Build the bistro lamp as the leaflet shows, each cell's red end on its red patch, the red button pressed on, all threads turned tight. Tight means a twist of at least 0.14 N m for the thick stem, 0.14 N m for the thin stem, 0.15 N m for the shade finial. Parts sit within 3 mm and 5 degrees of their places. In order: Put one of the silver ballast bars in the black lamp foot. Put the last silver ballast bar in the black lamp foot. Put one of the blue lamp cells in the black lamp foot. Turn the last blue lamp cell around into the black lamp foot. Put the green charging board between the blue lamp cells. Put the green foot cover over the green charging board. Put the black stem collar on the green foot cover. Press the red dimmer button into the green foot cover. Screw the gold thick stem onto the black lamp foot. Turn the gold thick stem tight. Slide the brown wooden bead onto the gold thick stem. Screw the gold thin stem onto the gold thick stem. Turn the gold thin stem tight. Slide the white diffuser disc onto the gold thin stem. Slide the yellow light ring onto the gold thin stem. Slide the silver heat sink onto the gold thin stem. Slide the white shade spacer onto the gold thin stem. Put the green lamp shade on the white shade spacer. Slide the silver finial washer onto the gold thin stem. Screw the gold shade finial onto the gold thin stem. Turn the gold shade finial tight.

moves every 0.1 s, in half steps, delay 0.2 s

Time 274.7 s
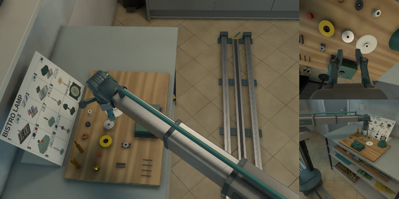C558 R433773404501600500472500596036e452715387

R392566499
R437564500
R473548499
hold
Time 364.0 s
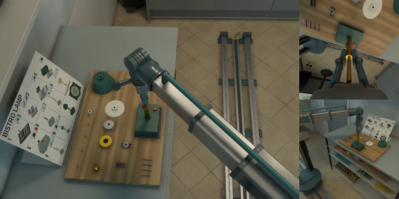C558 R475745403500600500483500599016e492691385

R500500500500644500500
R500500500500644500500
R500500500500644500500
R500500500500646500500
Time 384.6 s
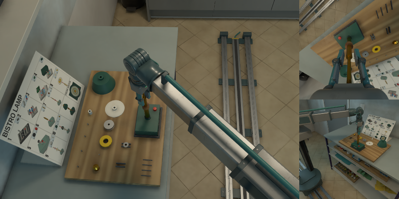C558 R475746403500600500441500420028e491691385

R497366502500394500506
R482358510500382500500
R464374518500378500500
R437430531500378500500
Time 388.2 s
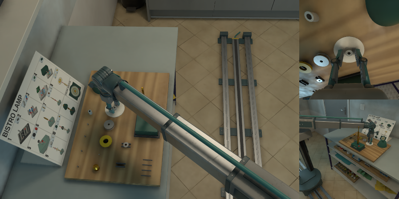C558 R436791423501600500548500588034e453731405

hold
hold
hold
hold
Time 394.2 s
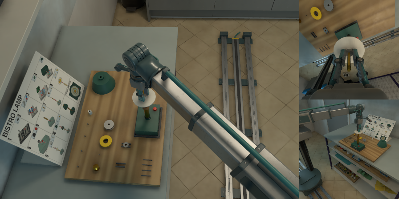C558 R475739403500600500548500588023e491685385

hold
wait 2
R500474500
R500446500
R499410498
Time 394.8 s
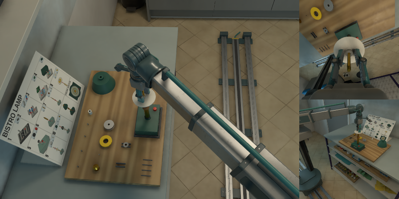C558 R475739403500600501548500588032e492685385

R495390496
R477404487
R453436477497500499534
R420488461
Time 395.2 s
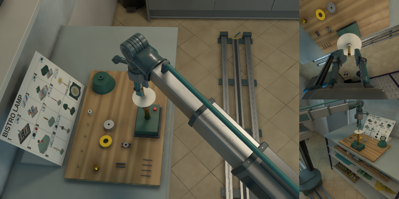C558 R475725403500600501548500588032e491676385

R394534449
R381572443500500500500
R380594442
R387608444
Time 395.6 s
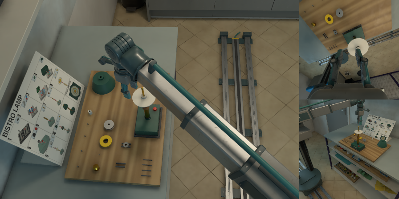C558 R462723397500600500548500588042e482670381

R393616447
R401626451
R409632456
R422642461
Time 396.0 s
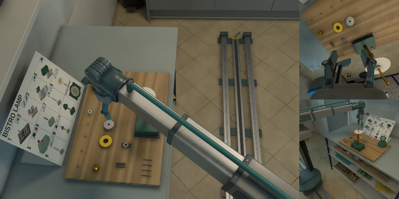C558 R444740389500600500548500588066e465684374

R433648466
R450654474
R465654481
R482634491
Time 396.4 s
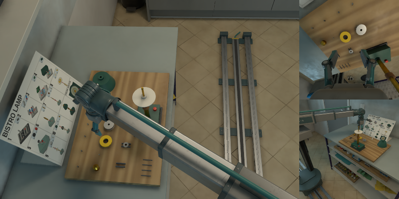C558 R432763383500600500548500588066e453703369

R492604496
R497564499
R499534498
hold
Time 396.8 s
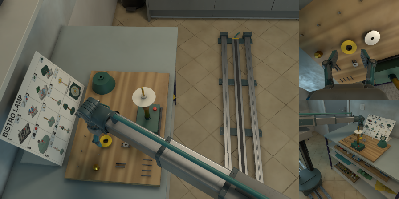C558 R429783381500600500548500588066e449723367

hold
hold
hold
R500512500
R500524500
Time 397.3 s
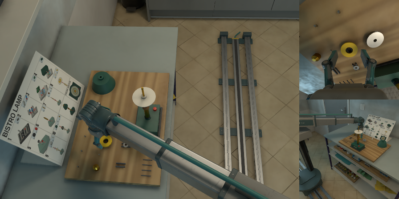C558 R428786381500600500548500588066e449727367

R500528500
R500524500
hold
hold
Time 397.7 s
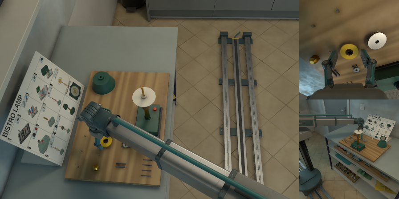C558 R428789381500600500548500588066e449729367

hold
R500500500500500500473
hold
hold
hold
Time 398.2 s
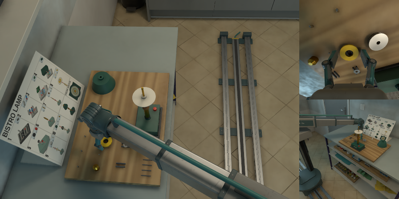C558 R428790381500600500548500588066e449730367

hold
hold
hold
hold
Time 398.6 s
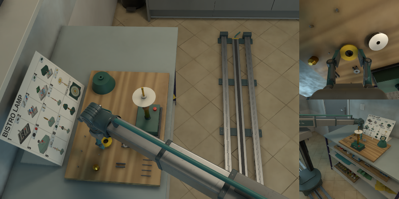C558 R428790381500600500548500588049e449730367

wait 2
R500492500
R501478502
R504446502
R508412504
R518380509
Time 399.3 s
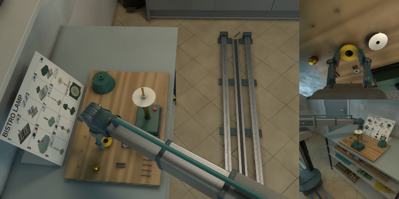C558 R428789381500600500548500588049e449729367

R529362514
R544354521
R555354528
R566356532
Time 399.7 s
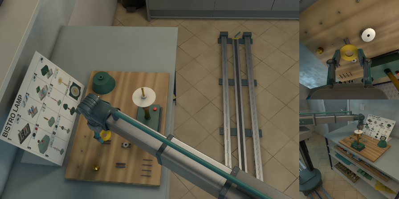C558 R431773382500600500548500588049e451715368

R574362537
R583366540
R590372543
R597378545
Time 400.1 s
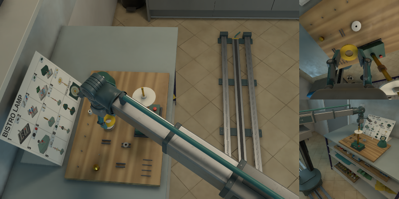C558 R440750387500600500548500588049e460695371

R601384547
R607396553
R611410555
R603442551
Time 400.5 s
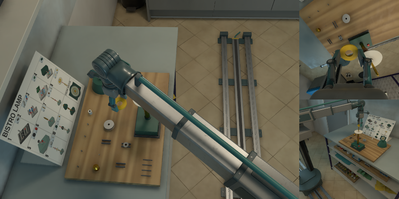C558 R455730394500600500548500588049e473678377

R587480542
R557536526
R529578514
R512594506
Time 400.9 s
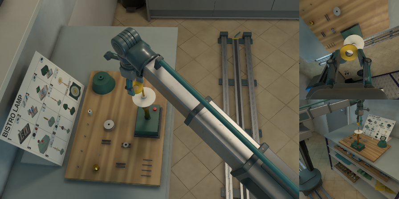C558 R471719402499600500548500588049e488668384

R504586502
R501558502
R500532500
hold
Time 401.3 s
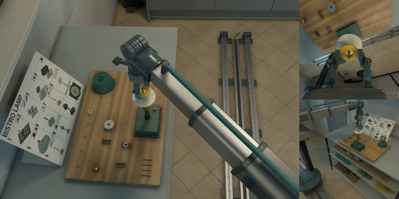C558 R475732404500600500548500588049e491679385

hold
hold
hold
hold
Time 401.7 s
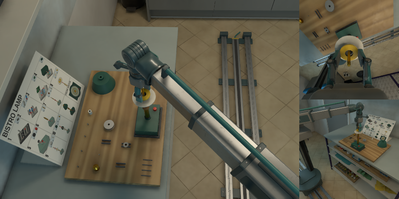C558 R475736404500600500548500588049e491682385

R502504499
R502508499
R502510499
R500510500
R500510500
R500510500
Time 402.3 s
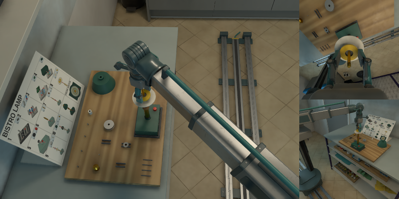C558 R475737403500600500548500588049e492683385

R500510500
R500510500
hold
R500504500500500500512
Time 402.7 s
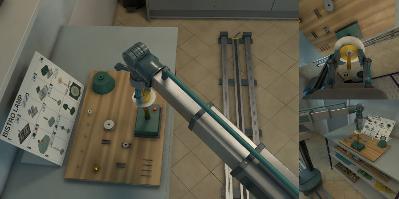C558 R475738403500600500548500588049e492685385

R500502500
hold
hold
hold
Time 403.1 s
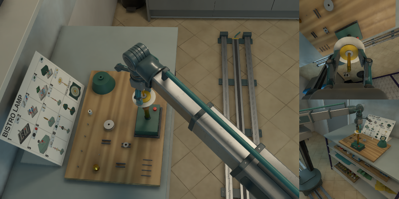C558 R475739403500600500548500588057e492685385

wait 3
R494480499
R484460499500500500496
R453454496
R419464495
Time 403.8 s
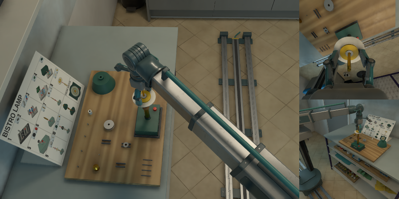C558 R475738403500600500548500588061e491685385

R386498493
R369532493
R366566492
R373590492
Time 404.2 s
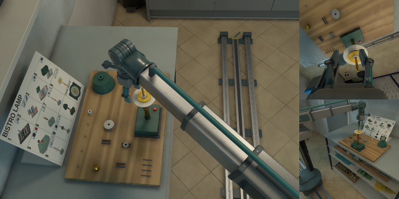C558 R462734403500600500548500588057e482680385

R388610492
R402626492
R419638495
R433644495
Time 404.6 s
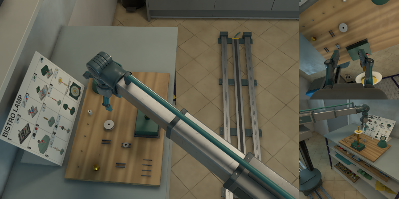C558 R443748402500600500548500588057e463691385

R452650497
R469648497
R482628498
R492598498
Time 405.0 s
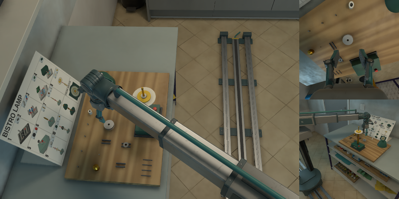C558 R432771401500600500548500588057e452710385

R497562499
hold
hold
R500504500
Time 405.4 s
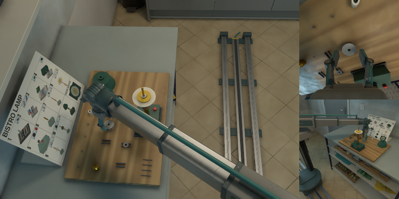C558 R431786401500600500548500588057e450726385

hold
hold
R500516500
R500530500
R500532500
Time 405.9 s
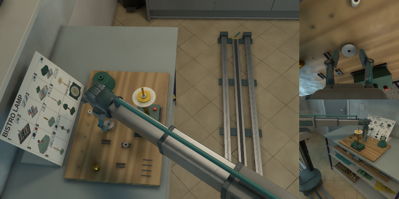C558 R431787401500600500548500588057e450727385

R500524500
R500512500
R500506500
hold
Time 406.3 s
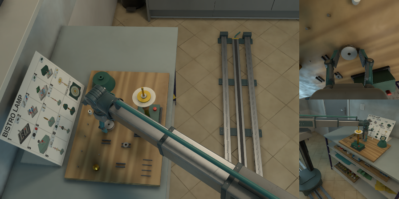C558 R431791401500600500548500588057e450731385

R500502500500500500473
hold
hold
hold
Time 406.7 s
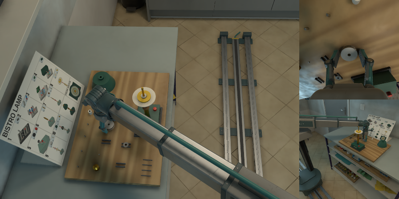C558 R431792401500600500548500588057e450732385

hold
hold
hold
hold
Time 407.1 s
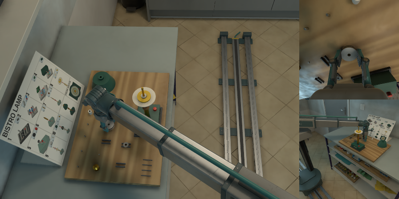C558 R431792401500600500548500588041e450732385

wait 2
R500492500
R500476500
R503440501
R506402501
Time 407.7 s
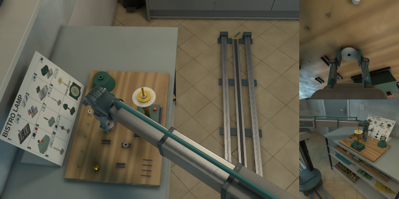C558 R431791401500600500548500588041e450732385

R516366501
R527346501
R543338502
R556336503
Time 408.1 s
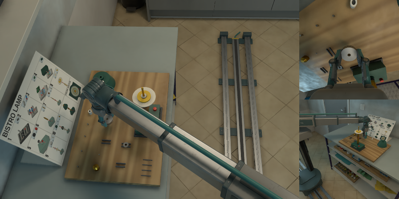C558 R432776401500600500548500588041e451721385

R568340504
R581344505
R594352506
R604360506
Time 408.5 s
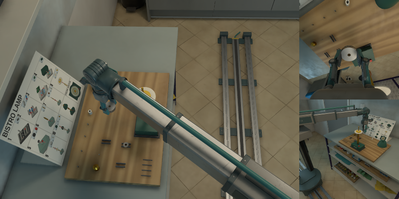C558 R441750401500600500548500588041e458698385

R614368507
R622380508
R621404507
R611434506
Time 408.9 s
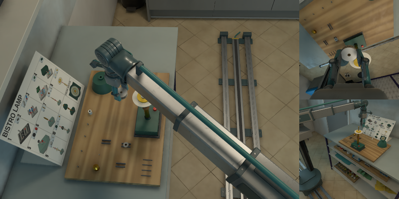C558 R457728402500600500548500588041e473678385

R581478505
R548512503
R521524502
hold
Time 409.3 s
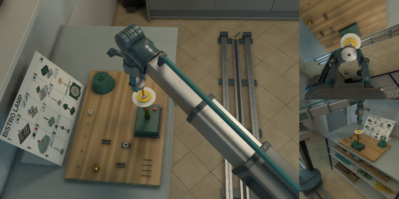C558 R473718403499600500548500588041e489667385

hold
hold
R500502500
hold
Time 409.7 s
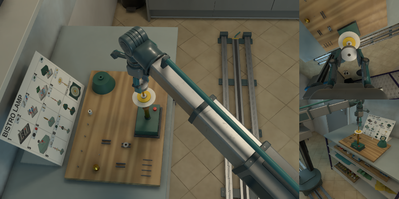C558 R475721404500600500548500588041e491670385

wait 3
R499502498
R499506498
R500508500
R500512500
R500512500
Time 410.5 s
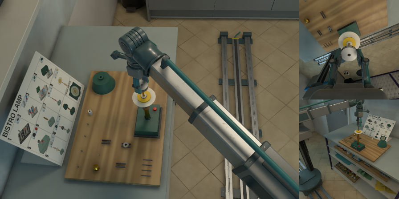C558 R475722403500600500548500588041e491670385

R502512499
R502512499
R500512500
R500512500
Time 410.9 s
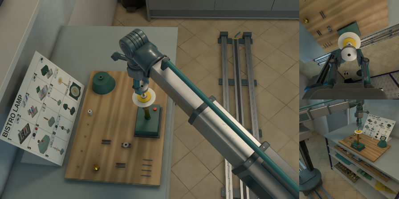C558 R475724403500600500548500588041e491672385

R500510500
R500508500
hold
hold
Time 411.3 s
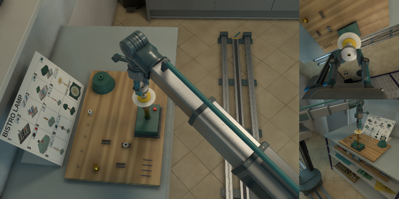C558 R475726403500600500548500588041e491674385

hold
hold
R500520500
R500540500
R500556500
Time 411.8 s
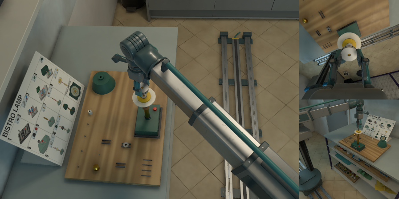C558 R475726403500600500548500588041e491674385

R500558500
R500542500
R500526500500500500512
hold
